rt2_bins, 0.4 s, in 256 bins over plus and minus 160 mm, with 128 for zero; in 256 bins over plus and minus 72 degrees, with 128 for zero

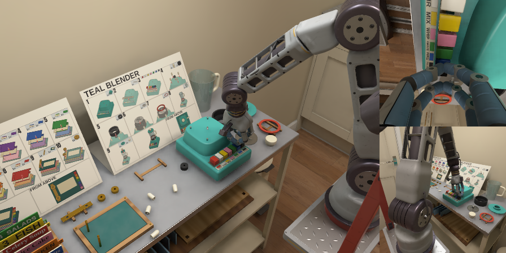R 710 88 92, 4 -29 -96, 99 15 0, 0, tips 18 -3 146, 18 7 146, -18 5 147, -18 -5 147. Base. Camera 139 881 924, 56 -54 -63, -68 -73 2

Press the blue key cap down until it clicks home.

0 128 133 135 128 128 128 255 128 129 127 128 127 127 128 127 127 128 129 127 128 128 128
